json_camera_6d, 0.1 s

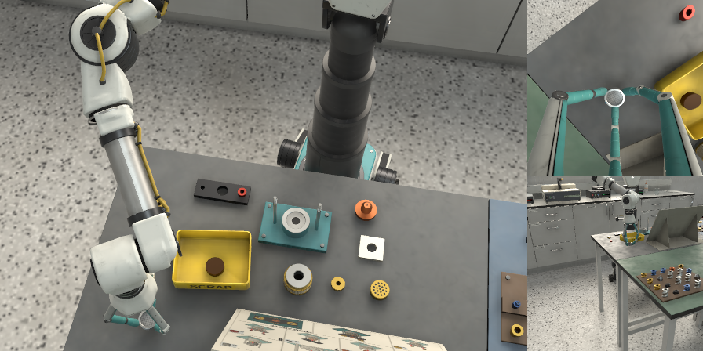R -231 286 1272, 1 49 87, 94 -30 16, 35, tips 0 -24 199, 19 11 199, -21 12 199. Base. Camera 2065, -1 -49 -87
{"arm": {"position": [-0.231, 0.286, 1.272], "rotation": [-0.337, -0.817, 0.469, 0.942, -0.298, 0.157], "gripper": 0.035, "thumb": [0.000, -0.024, 0.199], "index": [0.019, 0.011, 0.199], "middle": [-0.021, 0.012, 0.199]}, "base": [0.000, 0.000, 0.000]}

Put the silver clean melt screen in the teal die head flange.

{"arm": {"position": [-0.201, 0.239, 1.237], "rotation": [-0.336, -0.818, 0.467, 0.942, -0.299, 0.154], "gripper": 0.020, "thumb": [0.000, -0.014, 0.196], "index": [0.005, 0.003, 0.194], "middle": [-0.006, 0.004, 0.195]}, "base": [0.000, 0.000, 0.000]}
